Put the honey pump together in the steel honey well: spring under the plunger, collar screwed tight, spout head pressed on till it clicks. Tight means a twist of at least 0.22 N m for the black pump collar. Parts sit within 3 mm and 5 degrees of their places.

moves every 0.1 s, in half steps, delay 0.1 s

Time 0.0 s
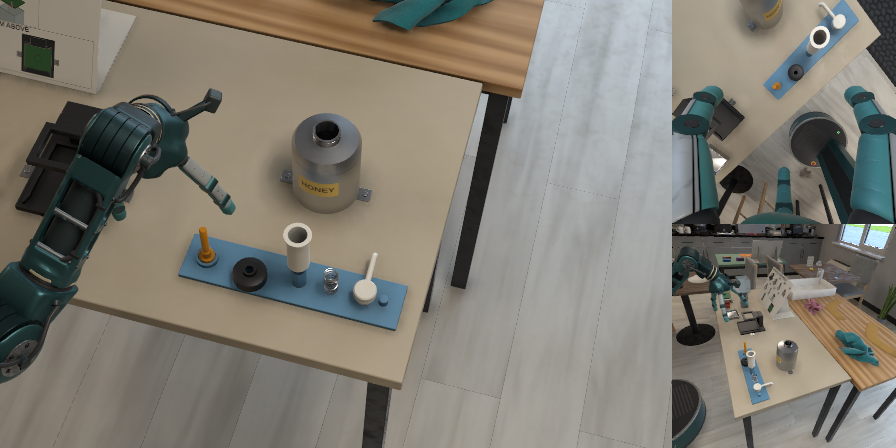C557 R450804465515598514501514401148t500416653i573542653m427542653e406788399

hold
R508504498498494495500t500506500i495497500m505497500
R520512493495486488500t500512500i490494500m510494500
R529518489494480483500i490494500m510494500
R535520487493476480500t500509500i491495500m509495500
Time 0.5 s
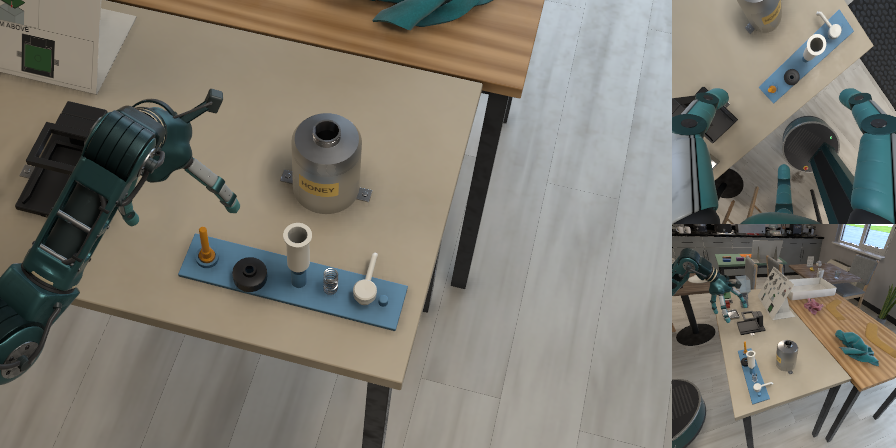C557 R453806464520597513508512401135t500424653i566538653m434538653e406788399

R537520487494474478500t500506500i491495500m509495500
R539520487494474478500t500505500i491495500m509495500
R535520490494472478500t500505500i491495500m509495500
R534520492494472478500t500507500i491495500m509495500
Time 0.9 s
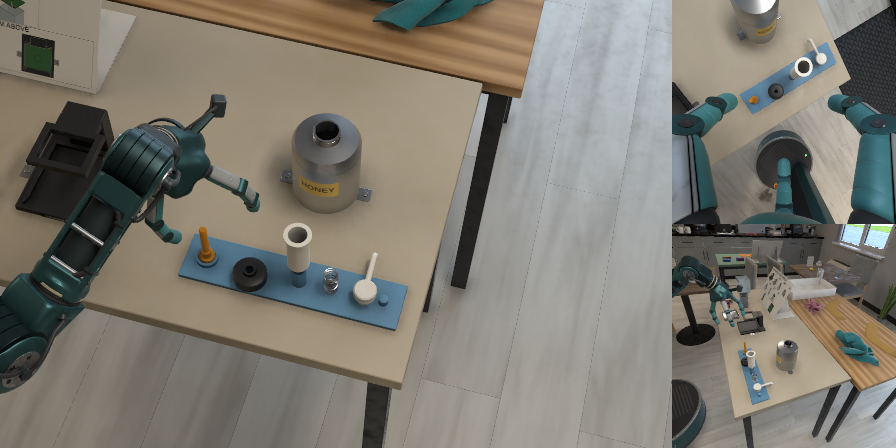C557 R462810462533594513529504404113t500433653i555532653m445532653e407789396

R533520491494472478500t500508500i490495500m510495500
R532518493496472479500t500508500i490494500m510494500
R531518494496472479500t500508500i490494500m510494500
R530518496496472479500t500508500i490494500m510494500
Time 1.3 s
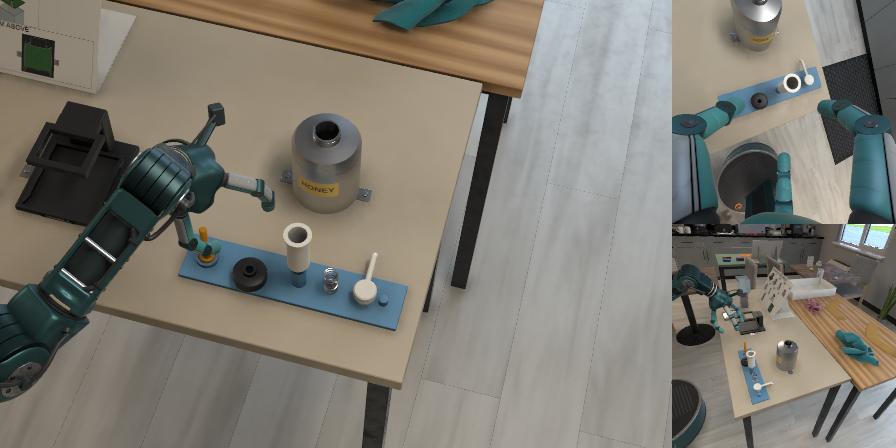C557 R469815460544588518549494413090t500442653i544526653m456526653e408790394

R527516497497472480500t500508500i495497500m505497500
R524516498497472480500t500508500i495497500m505497500
R522516498497472480500t500511500
R522516498499470481500t500502499i496497499m504497499
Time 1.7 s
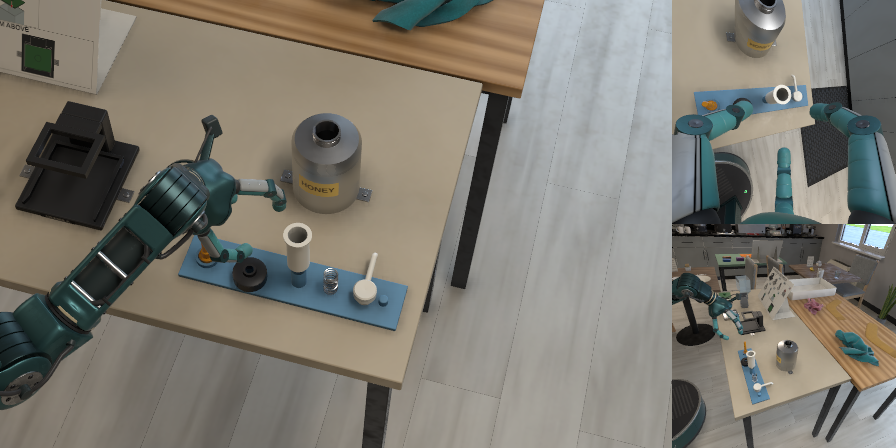C557 R475818460552581526564483426072t500451653i537521653m463521653e409790392

R519516499500470479500t500509498i486492496m514492496
R516514500500470479500t500504500i499499500m501499500
R513514501502472480500t500507500i494497499m506497499
R512514502502472480500t500501501i506504502m494504502
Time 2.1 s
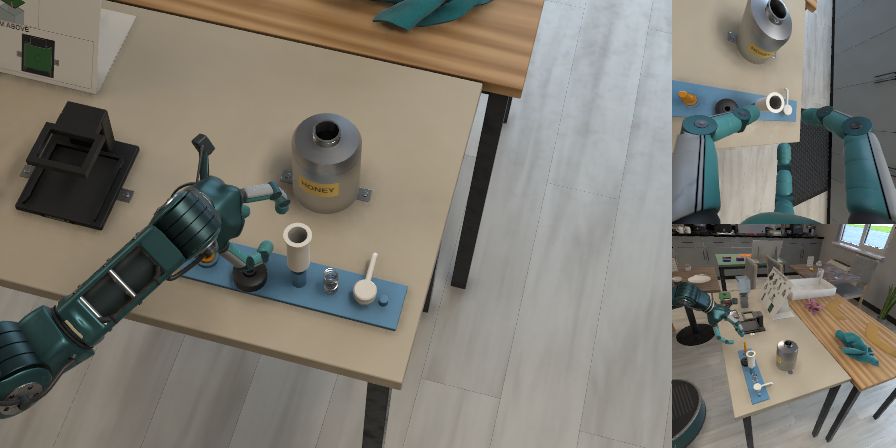C557 R480821460556573539576472442055t500460652i529517651m471517651e409791389

R511512501501472482500
R509510500502476485500i505503501m495503501
R504506500501484489500
hold
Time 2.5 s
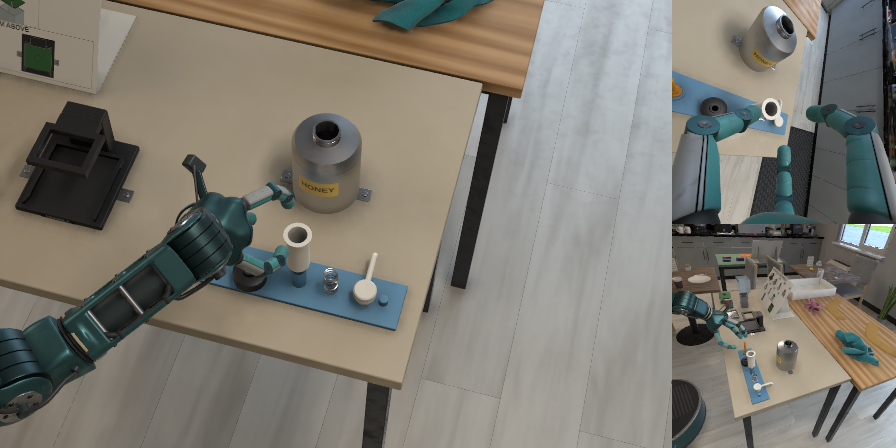C557 R482824461557565551582463456062t500460653i534519653m466519653e410791387

hold
hold
hold
R499500502 B500500499
B501500498
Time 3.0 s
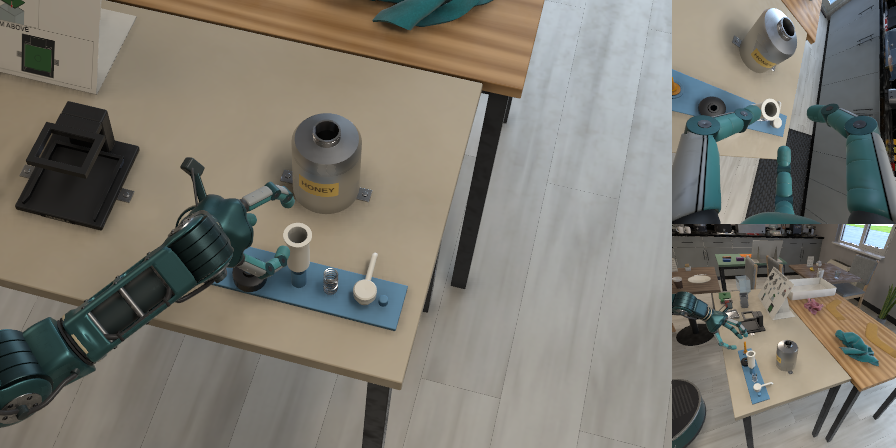C557 R482824461557564551582462458062t500460653i534520653m466520653e410791387

R498500499500498500500 B501500497
R497500498 B502500496
R496500500 B502500495
R495500502 B502500494
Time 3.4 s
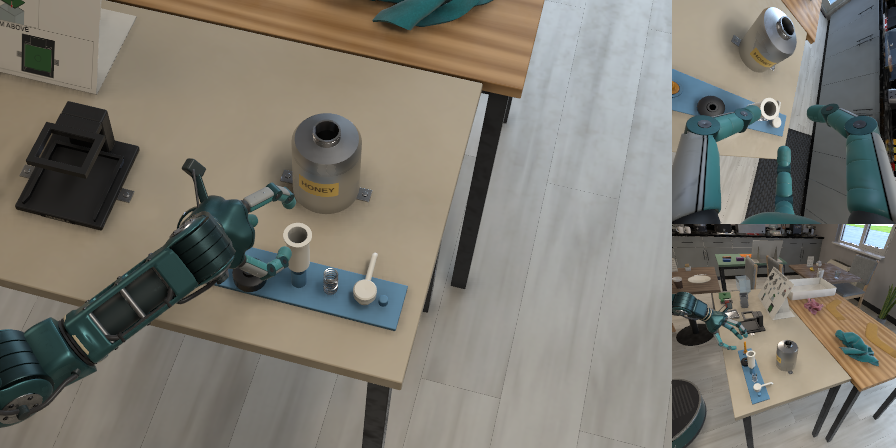C557 R482824460557564551582462458063t500460653i534520653m466520653e410792387

R493500501500498500500 B503500493
R491500500 B503500492
R489500503500498500500 B503500491
R486500504500496500500 B504500490
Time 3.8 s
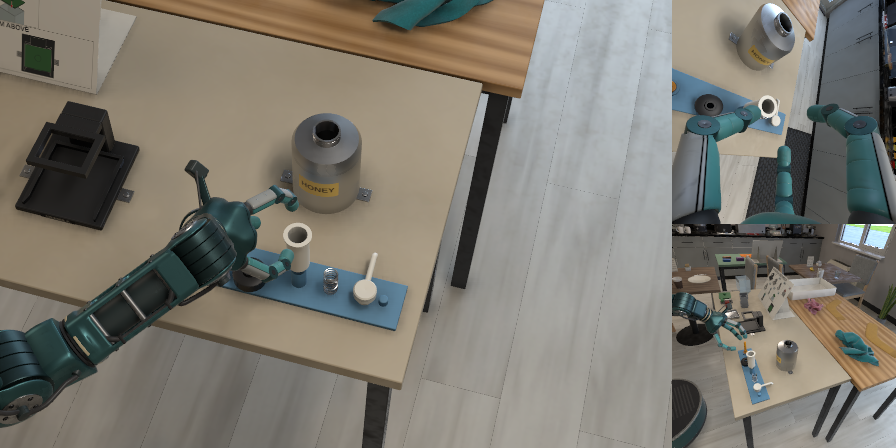C557 R483824459557564551582462457063t500460653i534520653m466520653e410792387

R486500504500496500500 B505500490
R485500506500496500500 B505500489
R483500506500496500500 B505500488
R481500505500496500500 B505500487
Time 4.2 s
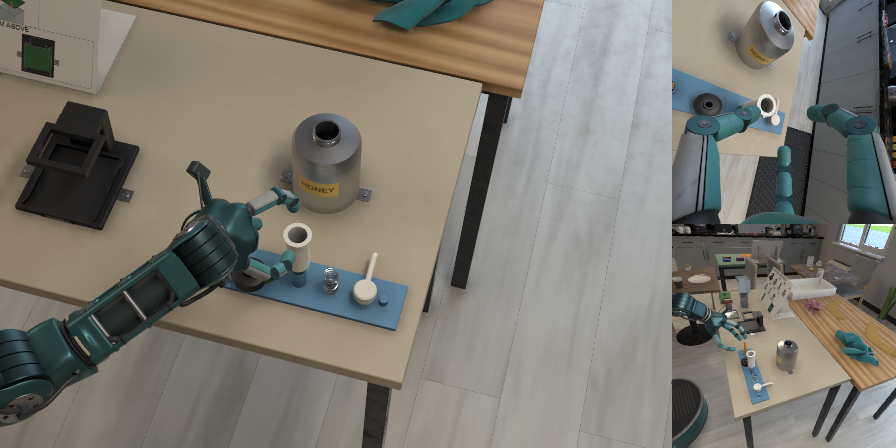C557 R484824459557564551581462456063t500460653i534520653m466520653e410793388

R481500505500496500500 B505500487
R480500507500494500500 B506500486
R479500509500494500500 B506500485
R477500508500494500500 B506500484
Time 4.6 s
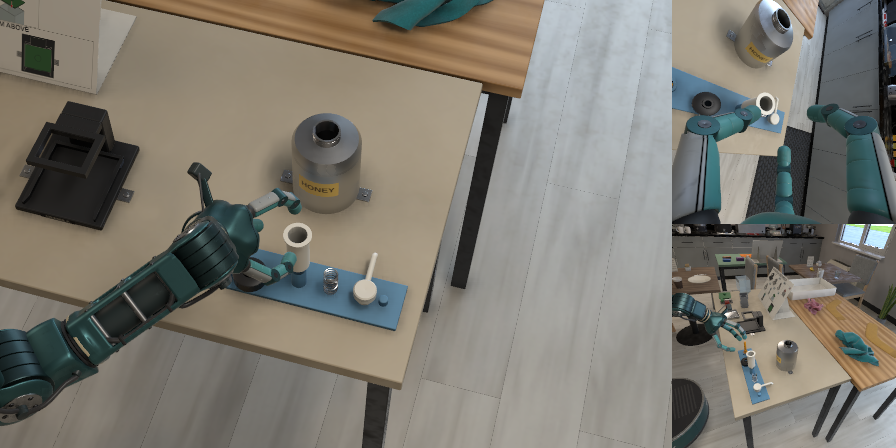C557 R484824458558564550581462456063t500460653i534520653m466520653e410794388

R477500508500494500500 B507500483
R475500509500494500500 B507500482
R474500510500494500500 B507500482
R472500509500494500500 B508500481
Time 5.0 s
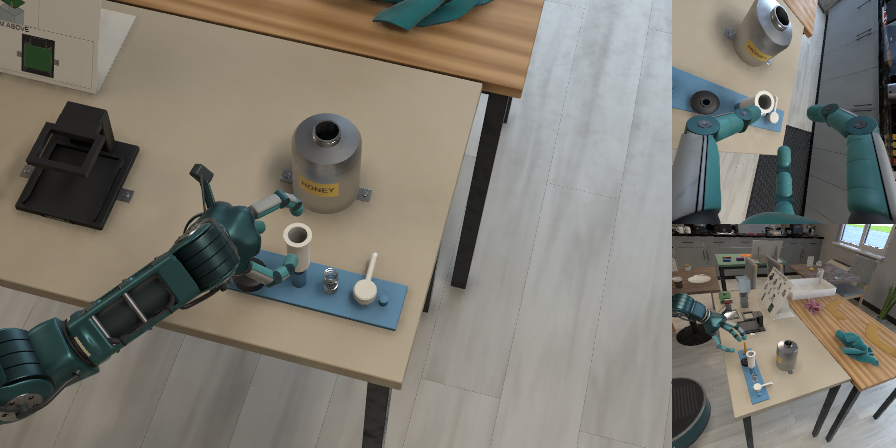C557 R485824458558564550581461455063t500460653i534520653m466520653e410795389

R472500509500492500500 B508500481
R470502513500492500500 B508500480
R470500513500492500500 B508500479
R469500510500492500500 B509500479
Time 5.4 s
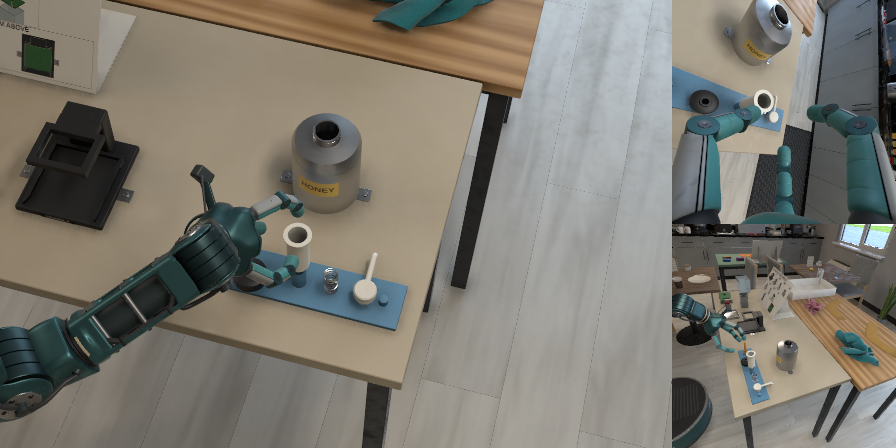C557 R485824457558564549581461455063t500460653i534520653m466520653e409796390

R468500512500492500500 B509500479
R466500515500492500500 B509500478
R467500514500492500500 B509500477
R465500513500492500500 B509500477
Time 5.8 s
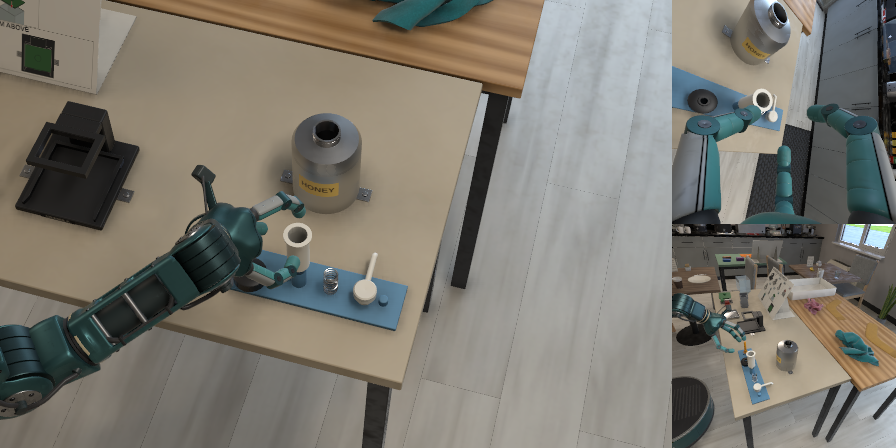C557 R486824457559564549580461455063t500460653i534520653m466520653e409797392

R464500514500490500500 B509500477
R464500514502490501500 B510500476
R463500513502490501500 B510500476
R462500515500490500500 B510500476
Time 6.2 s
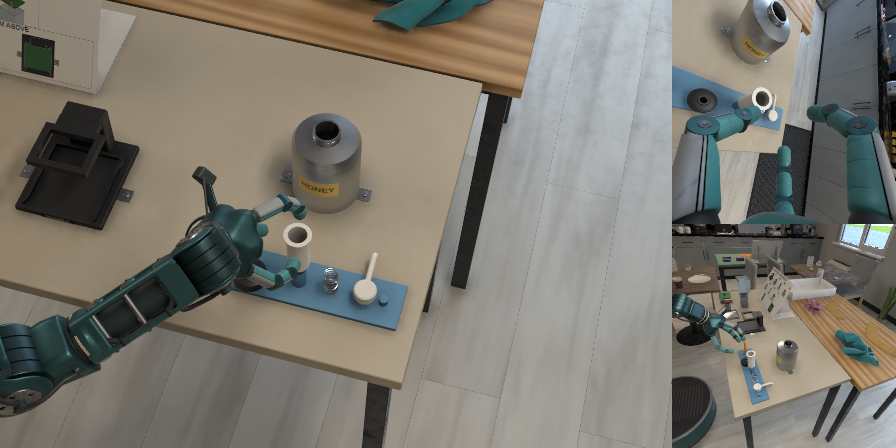C557 R486824456559564549580462454063t500460653i534520653m466520653e409799393

R463500516500490500500 B510500475
R462500515500490500500 B510500475
R462500515500490500500 B510500475
R461500517499490502500 B510500475
